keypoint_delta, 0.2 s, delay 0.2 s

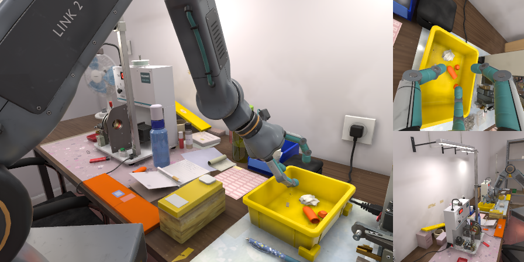R 214 284 531, 68 73 10, 46 -31 -83, 56, tips 0 -36 147, 31 18 147, -31 18 146. Camera 406, -2 32 95, 100 5 0

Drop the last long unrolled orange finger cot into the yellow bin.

R405479546501494509506495523t500502500i499499500m502499500
